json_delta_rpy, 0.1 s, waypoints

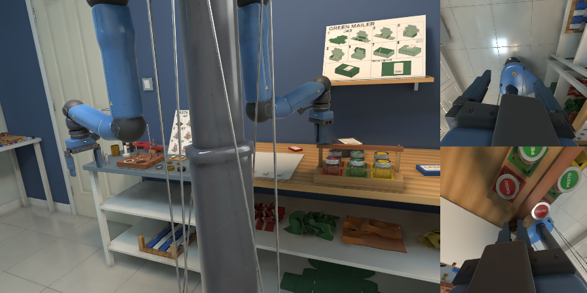R 151 -536 957, 0 -1 -100, -100 0 0, 17. L 345 375 945, 0 0 -100, 52 -86 0, 94. Base. Camera -855 252 1284, 91 -32 -26, -34 -94 -7

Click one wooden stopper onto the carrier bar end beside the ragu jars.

{"right": {"position": {"x": 0.1, "y": 0.0, "z": -1.2}, "rotation": {"roll": 0.5, "pitch": -0.3, "yaw": -0.1}, "grip": 0.29}, "left": {"position": {"x": -0.3, "y": -0.3, "z": -0.1}}, "base": {"forward": -0.3, "left": 0.1, "turn_left": 0.0}}
